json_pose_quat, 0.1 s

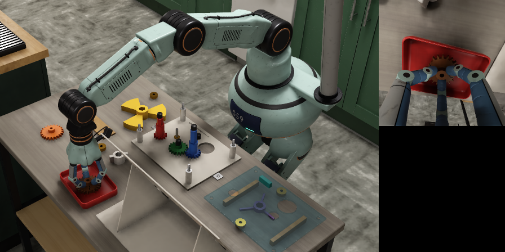R 650 3 20, -1 0 -100, 34 94 0, 19, tips 0 -18 146, 15 8 146, -14 8 146. Base. Camera 1171 1030 1115, -51 -59 -63, -77 64 2
{"arm": {"position": [0.650, 0.003, 0.020], "rotation": [0.004, -0.174, -0.985, 0.001], "gripper": 0.019, "thumb": [0.000, -0.018, 0.146], "index": [0.015, 0.008, 0.146], "middle": [-0.014, 0.008, 0.146]}, "base": [0.000, 0.000, 0.000]}

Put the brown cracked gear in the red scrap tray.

{"arm": {"gripper": 0.030, "thumb": [0.000, -0.025, 0.146], "index": [0.021, 0.012, 0.146], "middle": [-0.021, 0.012, 0.146]}}
